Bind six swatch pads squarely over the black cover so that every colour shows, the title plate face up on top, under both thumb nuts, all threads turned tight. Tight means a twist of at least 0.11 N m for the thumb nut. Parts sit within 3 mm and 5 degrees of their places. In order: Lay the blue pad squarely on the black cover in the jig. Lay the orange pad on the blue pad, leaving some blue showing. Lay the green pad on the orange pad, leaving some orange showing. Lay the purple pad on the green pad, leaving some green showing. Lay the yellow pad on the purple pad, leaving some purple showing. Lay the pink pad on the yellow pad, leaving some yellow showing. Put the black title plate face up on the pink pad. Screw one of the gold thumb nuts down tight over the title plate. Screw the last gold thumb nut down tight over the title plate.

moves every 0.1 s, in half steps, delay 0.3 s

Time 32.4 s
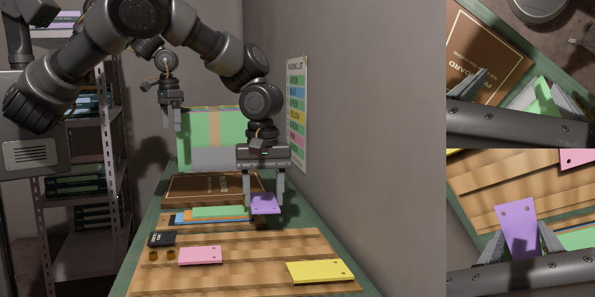C510 R516562432500600500400500496057e463460413 L456536544500600500457500591110e402438574

R479500505500414500500e491490499
R479500505500412500500e491496492
R479500505500412500500e492492496
R477500506500412500500e492496490
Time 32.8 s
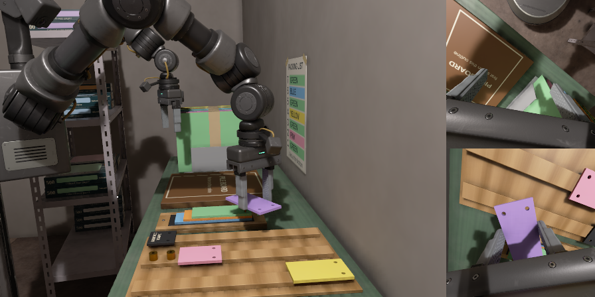C510 R511562432500600500421500439057e461456414 L456536544500600500457500591110e402438574

R473500507500416500500e491498486
R471500508500438500500e489498487
R471500508500462500500
R479500505501484502500
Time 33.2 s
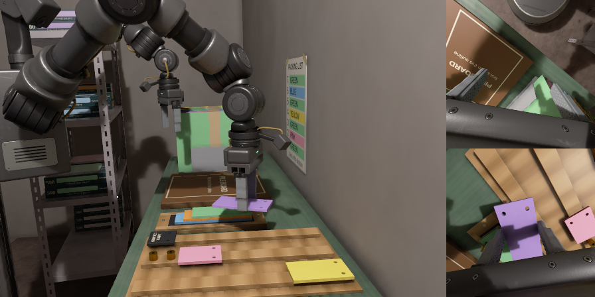C510 R507563433500600500470500405057e459455413 L456536544500600500457500591110e402438574

R492500503500494500500
hold
hold
hold
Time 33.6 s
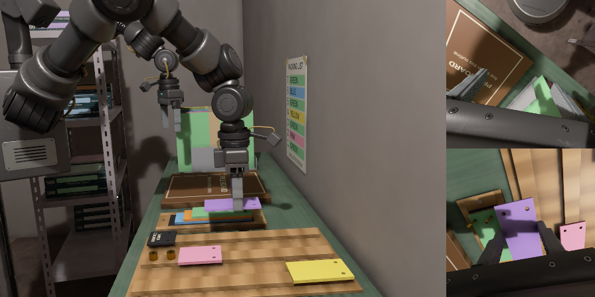C510 R502563435500600500501500400057e457454411 L456536544500600500457500591110e402438574

R497498510
R495498521
R493500542
R490502558e519510517
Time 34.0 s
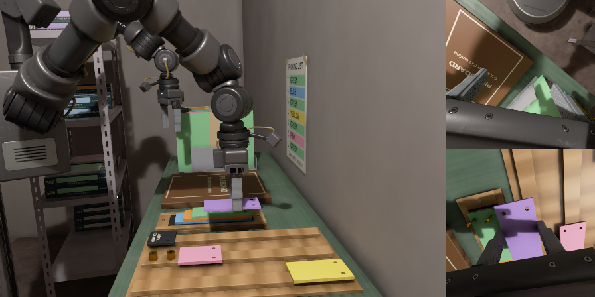C510 R502563435500600500502500400057e457454411 L456536544500600500457500591110e402438574

R489502567e522516516
R491502565e521520512
R492502549e517514513
R493502534
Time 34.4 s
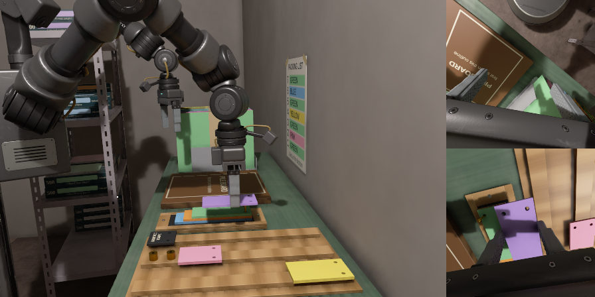C510 R500563442500600500502500400057e459454414 L456536544500600500457500591110e402438574

R497502516
R498508507
R500512500
R500516500
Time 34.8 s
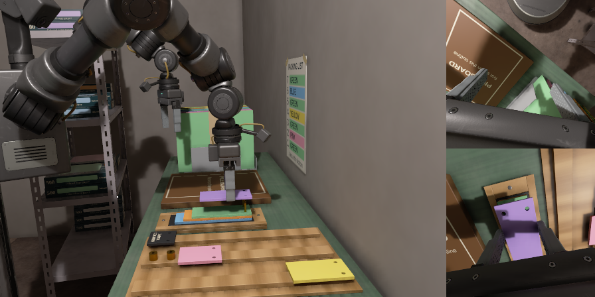C510 R499564453500600500502500400057e463457417 L456536544500600500457500591110e402438574

R500522500
R498528501
R500530500
R500528500500500500511
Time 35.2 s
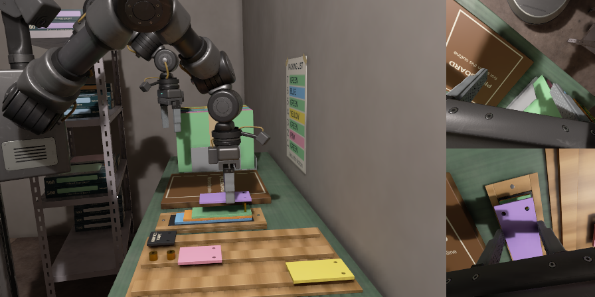C510 R499566453500600500502500400057e464458417 L456536544500600500458500591110e402438574

R500518500
hold
hold
hold
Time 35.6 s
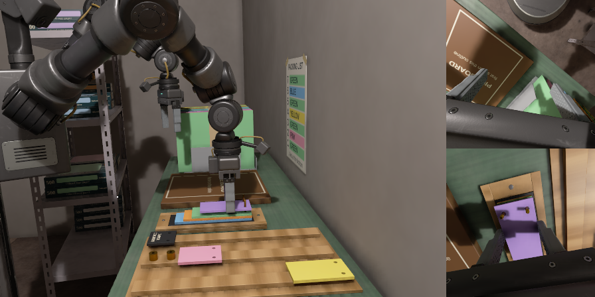C510 R499572453500600500502500400057e466461418 L456536544500600500457500591110e402438574

R500500500
hold
hold
R500486500
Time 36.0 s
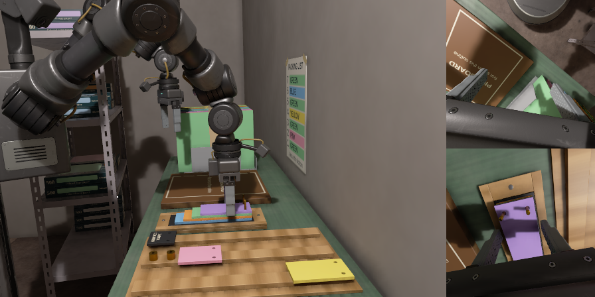C510 R499573453500600500502500400068e467462418 L456536544500600500457500591110e402438574

R499470498
R506452485
R516444467500502500500
R534458438500510500500
R543482417500524500500
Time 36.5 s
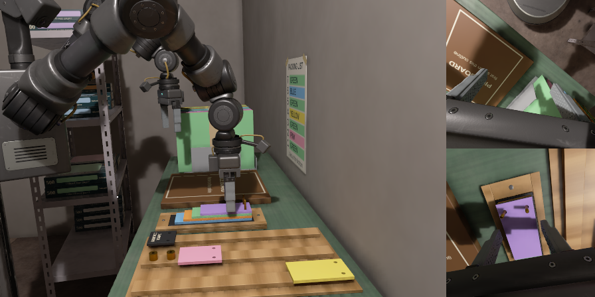C510 R499569453500600500502500400068e466460418 L456536544500600500457500591110e402438574

R543498417500550500500
R537502430500574500500
R531500443498586501500
R525500449498588501500
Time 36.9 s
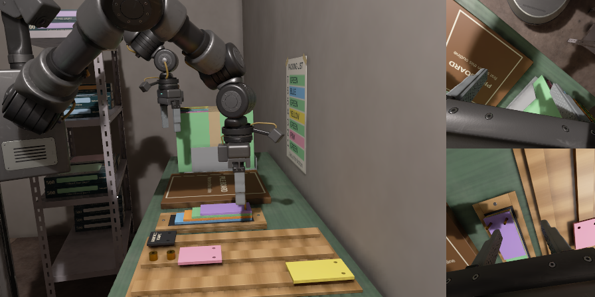C510 R506562440500600500490500400068e461458412 L456536544500600500457500591110e402438574

R524500454500588500500
R524502454500588500500
R526500453500588500500
R524500454498588501500
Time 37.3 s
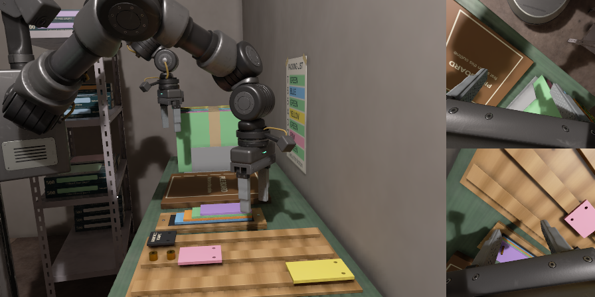C510 R512562429500600500436500423068e460462407 L456536544500600500457500591110e402438574

R524500454497588499500
R524500454499588498500
R524500454500588500500
R524500454500588500500
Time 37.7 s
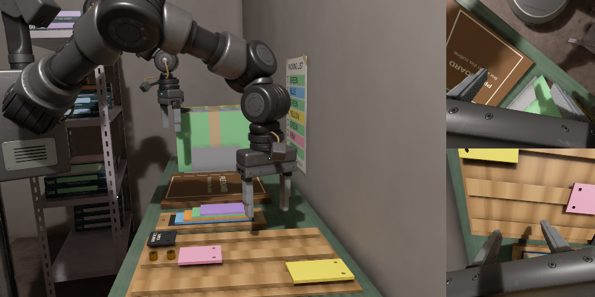C510 R517562419499600500403499474068e461467404 L456536544500600500457500591110e402438574

R524500454500588500500
R524500454500590500500
R524500454498588501500
R526500453497588499500
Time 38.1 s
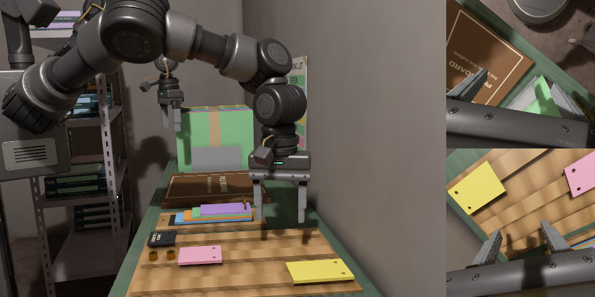C510 R522562410500600500406500535068e463471403 L456536544500600500457500591110e402438574

R526502453499588498500
R525504451500586500500
R527516444500578500500
R531528443500568500500e533542533
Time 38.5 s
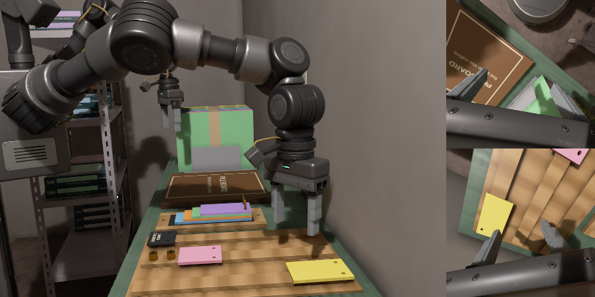C510 R527563400500600500445500583068e466476404 L456536544500600500457500591110e402438574

R522536459499542498500e522532522
R512530479e509518508
R502518495e502508499
R500506500500500500500e500502500
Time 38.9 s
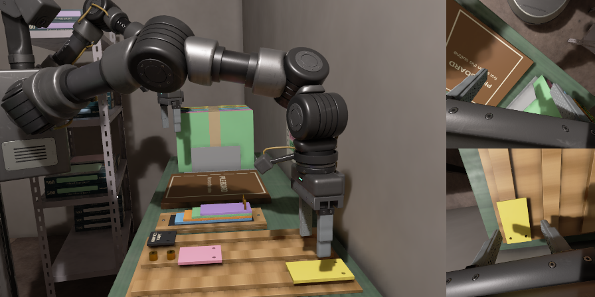C510 R533567389500600500493500600068e471484409 L456536544500600500457500591110e402438574

hold
hold
hold
hold
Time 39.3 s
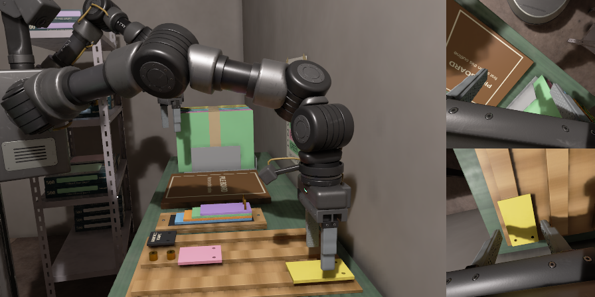C510 R534570388500600500497500600068e473487410 L456536544500600500457500591110e401438574

R498506501
R500514500
R500524500
R502528499
R500526500
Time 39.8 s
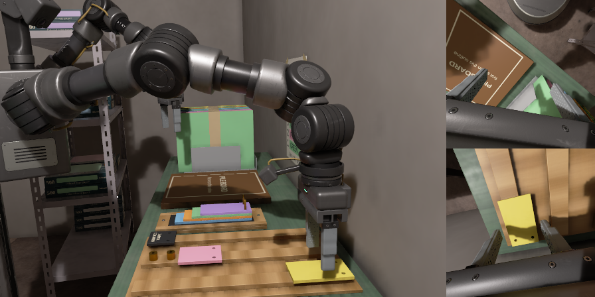C510 R534570388500600500497500600068e473487410 L456536544500600500457500591110e401438574

R500518500
R498508501
hold
hold
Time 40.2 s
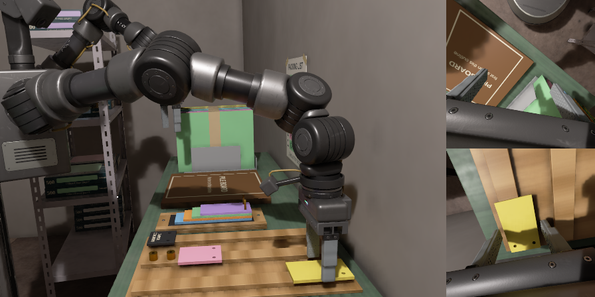C510 R534576388500600500497500600068e473490410 L456536544500600500457500591110e401438574

R500500500500500500460
R500500500500500500460
R500500500500500500460
R500498500500500500460
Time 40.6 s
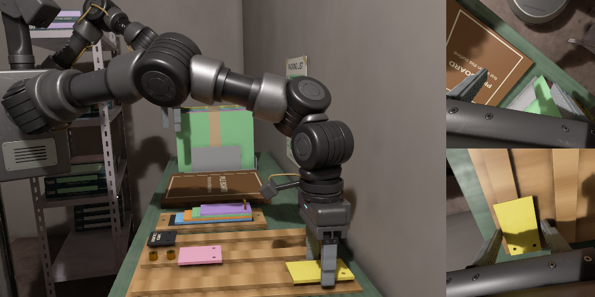C510 R534577388500600500497500600068e473490410 L456536544500600500457500591110e401438574

R500496500500500500490
R500486500500500500490
R497472503500500500490
R491448518e486450496
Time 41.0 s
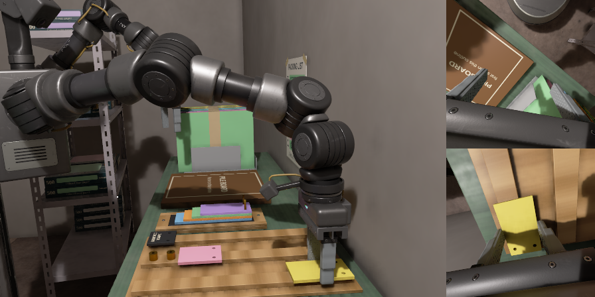C510 R534577388500600500497500600057e473491410 L456536544500600500457500591110e401438574

R481432536
R466438562
R453458584
R449480598
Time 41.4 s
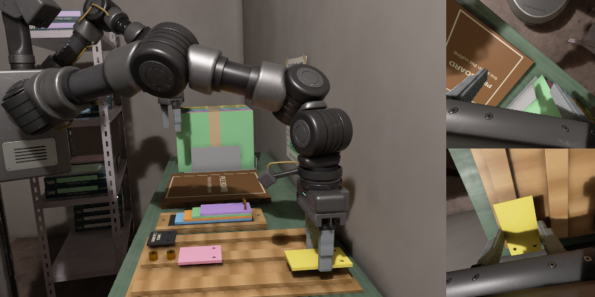C510 R533570390500600500497500600057e472486410 L456536544500600500457500591110e401438574

R448492600500502500500
R446500601
R447502603
R449502598
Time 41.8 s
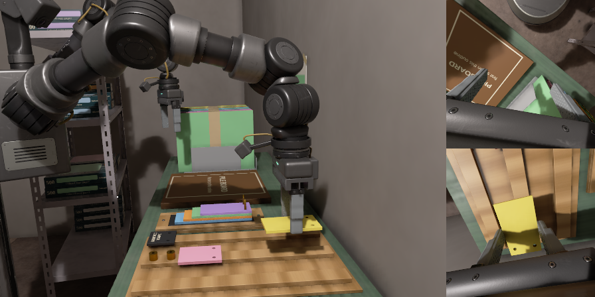C510 R524562406500600500497500600057e464474404 L456536544500600500457500591110e402438574

R454502588
R465502565
R478502541
R490502520
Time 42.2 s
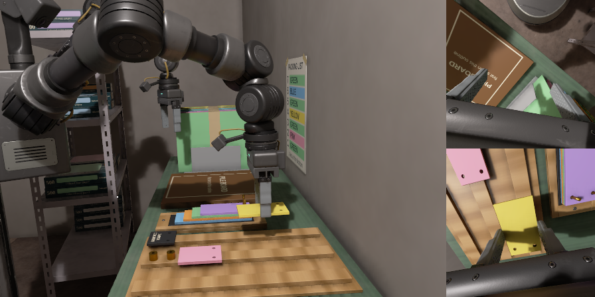C510 R514563426501600499498501600057e461471401 L456536544500600500457500591110e402438574

hold
hold
hold
R495500510
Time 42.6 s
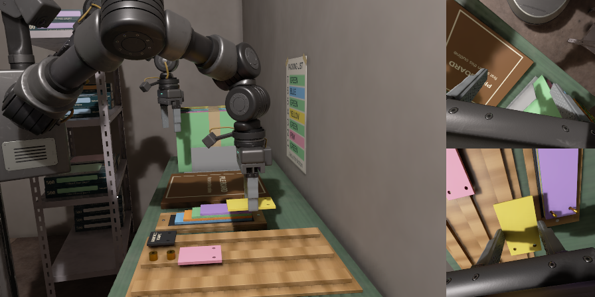C510 R510563434500600500498500600057e461470402 L456536544500600500457500591110e402438574

R487500524
R475500545
R466500562
R462502572
R462502572
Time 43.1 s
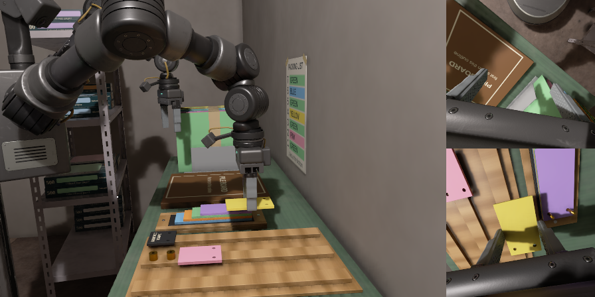C510 R509563435500600500498500600057e462470402 L456536544500600500457500591110e401438574

R473500556
R481500536
R491504518
R496508508
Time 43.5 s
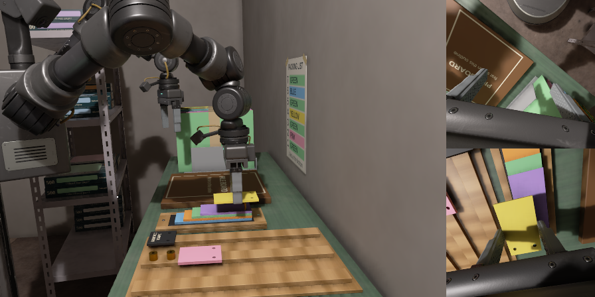C510 R502564449501600499498501600057e464468407 L456536544500600500457500591110e401438574

R499512503
R500516500
R499520498
R499522498
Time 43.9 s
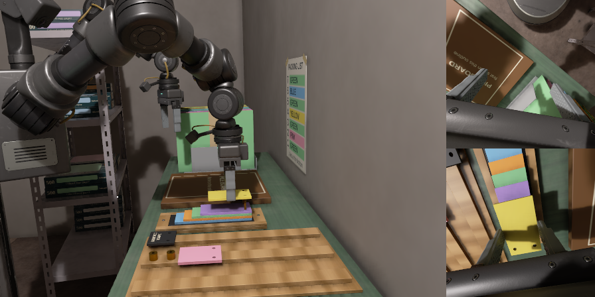C510 R499564454500600500498500600057e465467410 L456536544500600500457500591110e402438574

R500522500
R500522500500502500511
R500514500
R500504500500500500500
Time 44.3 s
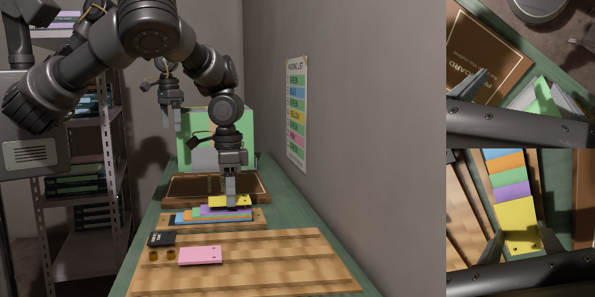C510 R499568454500600500498500600057e466469410 L456536544500600500457500591110e401438574

hold
hold
hold
R500488500
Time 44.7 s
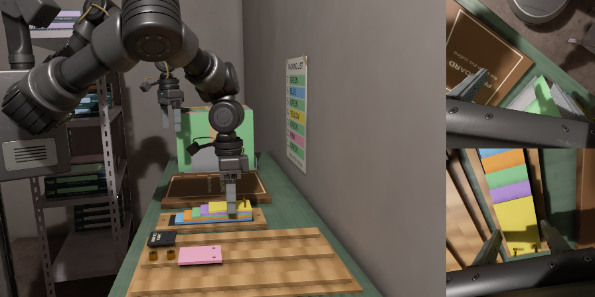C510 R499571454500600500498500600068e467471410 L456536544500600500457500591110e401438574

R497472497
R491456480
R483452457
R473466427e452508428
R467486404e442526410
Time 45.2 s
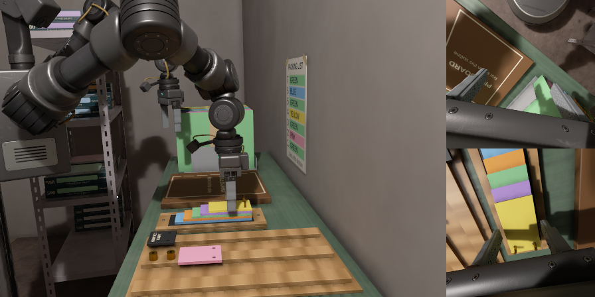C510 R499569453500600500498500600068e466470410 L456536544500600500457500591110e402438574

R462500390e434524413
R460504389e428508425
R458502392e423496436
R460504395e422492444
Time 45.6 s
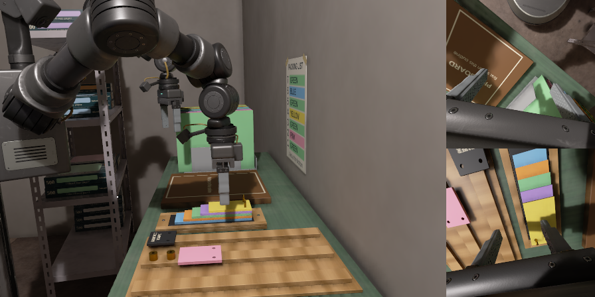C510 R494562440500600500498500600068e457470397 L456536544500600500457500591110e402438574

R464516402e432508451
R468532414e447522457
R480536443e471526472
R491532474
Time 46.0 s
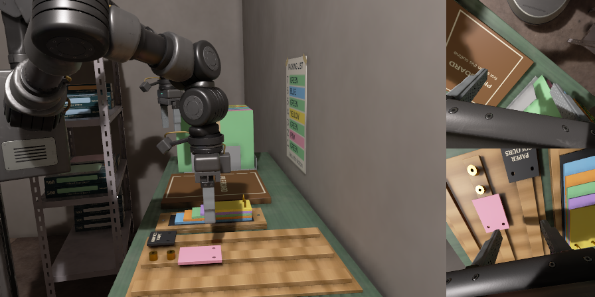C510 R487563419500600501498499600068e442471382 L456536544500600500457500591110e402438574

R497520492
hold
hold
hold
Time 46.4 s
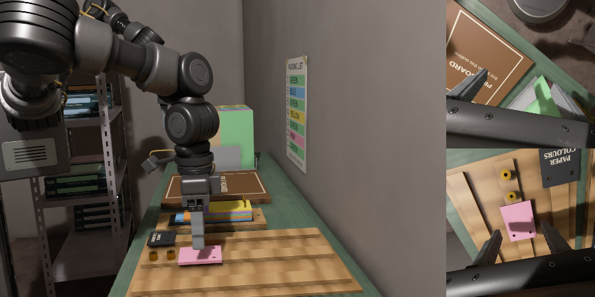C510 R482569407500600500498500600068e435476376 L456536543500600500457500591110e402438574

R500506500
R500514500
R501522502
R502528499
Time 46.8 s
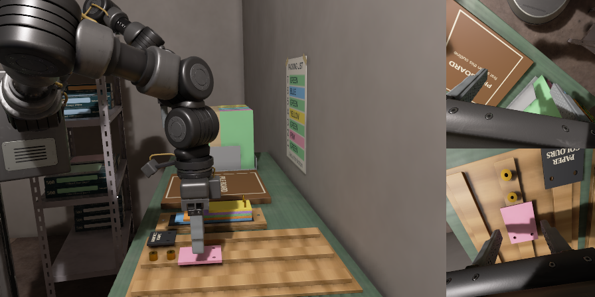C510 R482570406500600500498500600068e435477376 L456536544500600500457500591110e401438574

R502526499
R500520500
hold
hold
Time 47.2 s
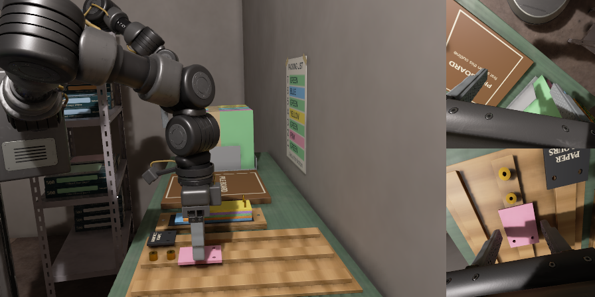C510 R482574406500600500498500600068e436480376 L456536544500600500457500591110e401438574

hold
R500500500500500500460
R500500500500500500460
R500500500500500500460
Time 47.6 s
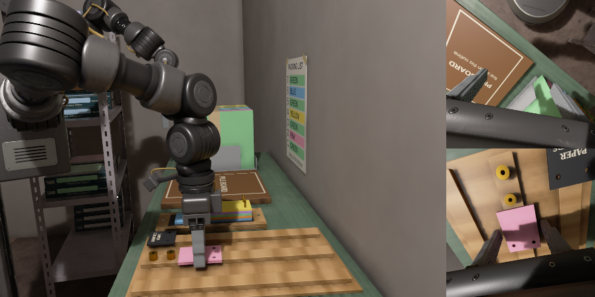C510 R482577406500600500498500600068e437482375 L456536544500600500457500591110e401438574

R500498500500500500460
R500498500500500500490
R500500500500500500490
R498494501500500500490
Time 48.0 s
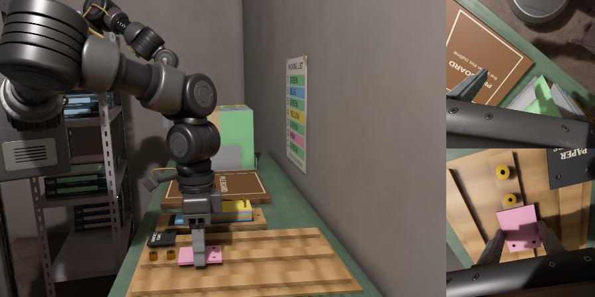C510 R482577406500600500498500600057e437482375 L456536544500600500457500591110e401438574

R498482501
R503460509
R508438525
R519434550e521454531
R530448574e545448550
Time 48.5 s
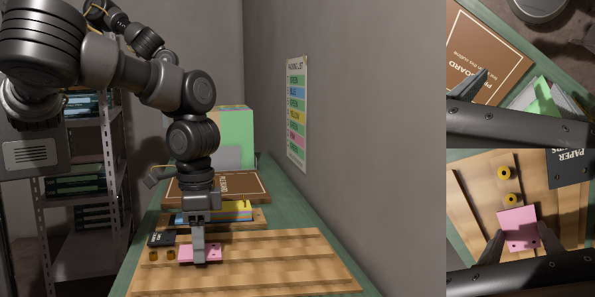C510 R482575406500600500498500600057e436481375 L456536544500600500457500591110e401438574

R537470595e563450567
R542486604
R543496606
R543500606
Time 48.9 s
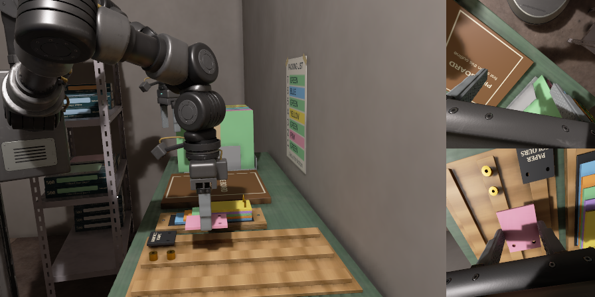C510 R487563417500600499498501600057e440472381 L456536544500600500457500591110e401438574

R540502603
R538502597
R532502580
R523500554
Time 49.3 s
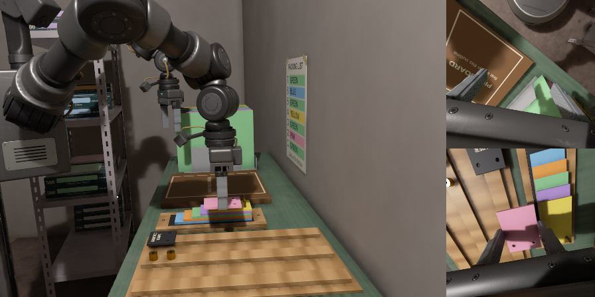C510 R495562439499600499498501600057e455464399 L456536544500600500457500591110e402438574

R512500528
hold
R501500502
hold
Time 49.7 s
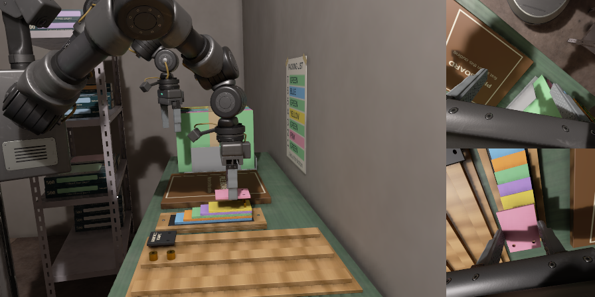C510 R501563453500600499498501600057e464461413 L456536544500600500457500591110e402438574

hold
R500504500
R500510500
R500514500
R500518500
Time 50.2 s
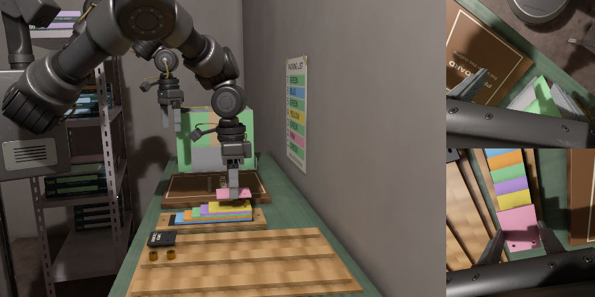C510 R501563454500600500498500600057e464461414 L456536544500600500457500591110e402438574

R500524500
R500528500500500500511
R500520500
hold
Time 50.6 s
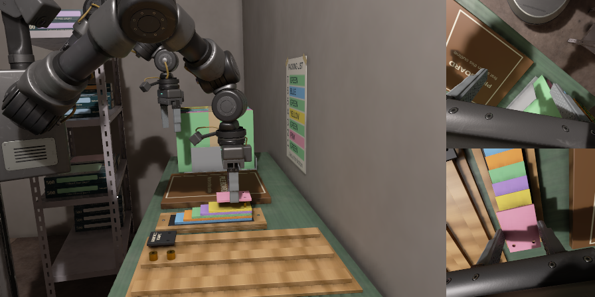C510 R501566454500600500498500600057e465463415 L456536544500600500457500591110e402438574

hold
hold
hold
hold
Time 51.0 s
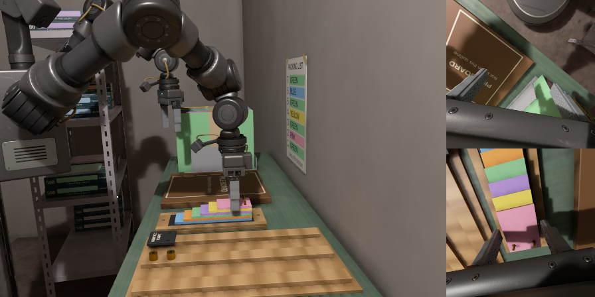C510 R501570454500600500498500600068e467465415 L456536544500600500457500591110e402438574

R497488499
R495474498
R478462486
R459460474
R434474457
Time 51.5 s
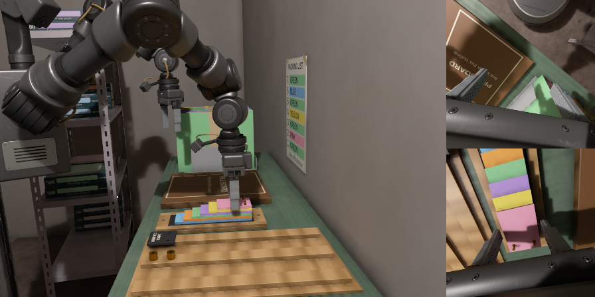C510 R501569454500600500498500600068e467464415 L456536544500600500457500591110e402438574

R418490446
R409502438
R408502436
R406502437
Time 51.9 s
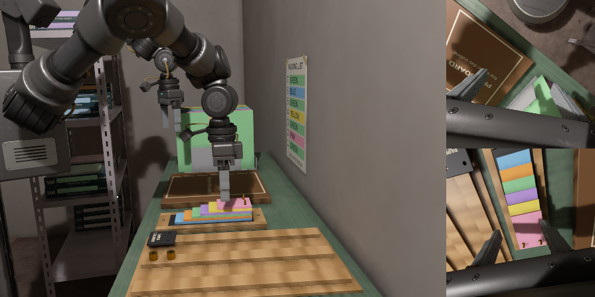C510 R494562449500600500498500600068e460461407 L456536544500600500457500591110e402438574

R410506440e428536421
R420520447e439532439
R434534457e454522459
R459536474e478512480
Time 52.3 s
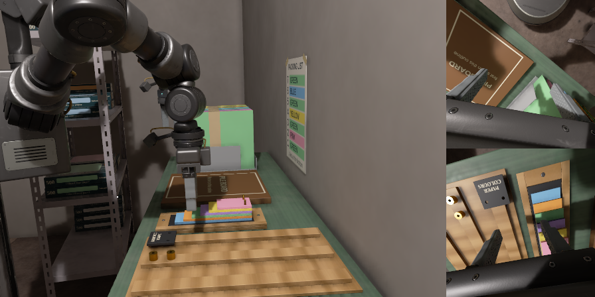C510 R475562436500600500498500600068e446467389 L456536544500600500458500591110e402438574

R481530488e497502497
R494518496
hold
hold
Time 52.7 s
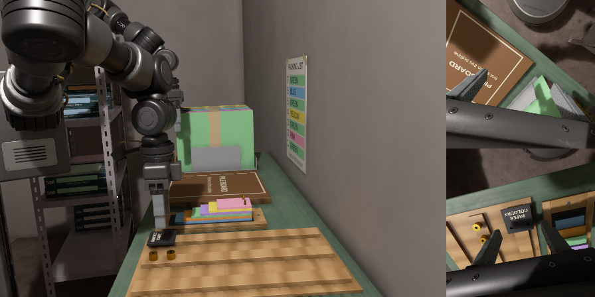C510 R462568428500600500498500600068e437472379 L456536544500600500457500591110e401438574

hold
R500506500
R500514500
R500524500
R500528500
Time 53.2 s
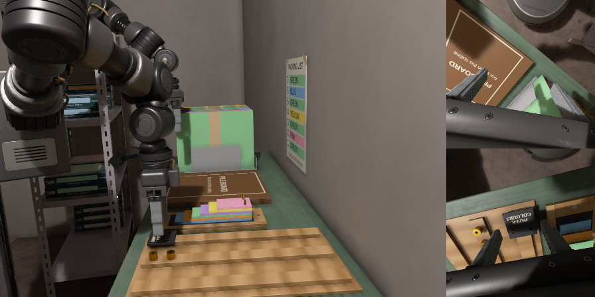C510 R462570427500600500498500600068e437472379 L456536544500600500457500591110e401438574

R500524500
R500518500
hold
hold
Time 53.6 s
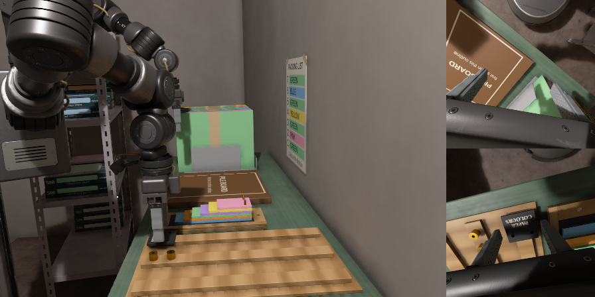C510 R462574427500600500498500600068e439476379 L456536544500600500457500591110e401438574

hold
R500500500500502500460
R500500500500502500460
R500500500500500500460
R501498502500500500460
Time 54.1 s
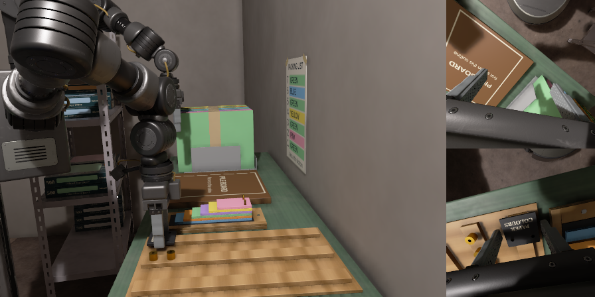C510 R462577427500600500498500600068e440478379 L456536544500600500457500591110e401438574

R501498502500500500490
R500500500500500500490
R500494500500500500490
R500480500
